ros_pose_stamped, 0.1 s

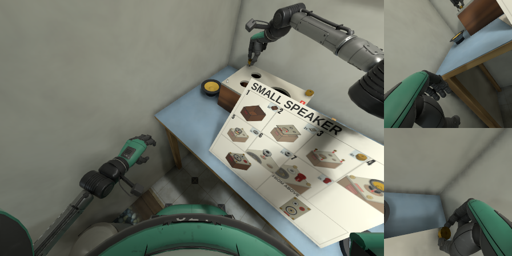R 735 -275 164, 0 -1 -100, 100 8 -1, 11, tips 15 28 124, 15 61 125, 6 45 62, -10 42 56, -22 42 51. L 369 166 -6, 39 -15 -91, -84 35 -41, 46, tips 15 -17 124, 21 -77 125, 4 -77 125, -13 -77 121, -27 -79 109. Base. Head 0 50. Camera 122 -10 527, 56 1 -83, 0 -100 -1
right_pose: {position: {x: 0.7347, y: -0.2745, z: 0.1637}, orientation: {x: 0.679, y: 0.734, z: -0.005, w: 0.002}}
right_gripper: {position: 0.0108}
right_thumb: {thumb_x: 0.0154, thumb_y: 0.0275, thumb_z: 0.1240}
right_index: {index_x: 0.0153, index_y: 0.0614, index_z: 0.1255}
right_middle: {middle_x: 0.0063, middle_y: 0.0453, middle_z: 0.0624}
right_ring: {ring_x: -0.0099, ring_y: 0.0423, ring_z: 0.0562}
right_little: {little_x: -0.0218, little_y: 0.0419, little_z: 0.0511}
left_pose: {position: {x: 0.3691, y: 0.1658, z: -0.0057}, orientation: {x: -0.545, y: 0.812, z: -0.172, w: 0.122}}
left_gripper: {position: 0.0455}
left_thumb: {thumb_x: 0.0152, thumb_y: -0.0168, thumb_z: 0.1242}
left_index: {index_x: 0.0211, index_y: -0.0773, index_z: 0.1249}
left_middle: {middle_x: 0.0039, middle_y: -0.0772, middle_z: 0.1255}
left_ring: {ring_x: -0.0126, ring_y: -0.0772, ring_z: 0.1215}
left_little: {little_x: -0.0273, little_y: -0.0793, little_z: 0.1094}
base: {forward: 0.0000, left: 0.0000, turn_left: 0.000}
head: {pan: -0.002, tilt: 0.872}

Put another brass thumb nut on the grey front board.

right_pose: {position: {x: 0.7362, y: -0.2752, z: 0.1646}, orientation: {x: 0.679, y: 0.734, z: -0.004, w: 0.002}}
right_gripper: {position: 0.0000}
right_thumb: {thumb_x: 0.0169, thumb_y: 0.0424, thumb_z: 0.1203}
right_index: {index_x: 0.0174, index_y: 0.0466, index_z: 0.1206}
right_middle: {middle_x: 0.0063, middle_y: 0.0453, middle_z: 0.0623}
right_ring: {ring_x: -0.0104, ring_y: 0.0417, ring_z: 0.0567}
right_little: {little_x: -0.0215, little_y: 0.0420, little_z: 0.0513}
left_pose: {position: {x: 0.3690, y: 0.1657, z: -0.0059}, orientation: {x: -0.545, y: 0.812, z: -0.172, w: 0.122}}
left_gripper: {position: 0.0458}
left_thumb: {thumb_x: 0.0152, thumb_y: -0.0166, thumb_z: 0.1242}
left_index: {index_x: 0.0212, index_y: -0.0780, index_z: 0.1257}
left_middle: {middle_x: 0.0044, middle_y: -0.0776, middle_z: 0.1254}
left_ring: {ring_x: -0.0126, ring_y: -0.0773, ring_z: 0.1214}
left_little: {little_x: -0.0278, little_y: -0.0790, little_z: 0.1090}
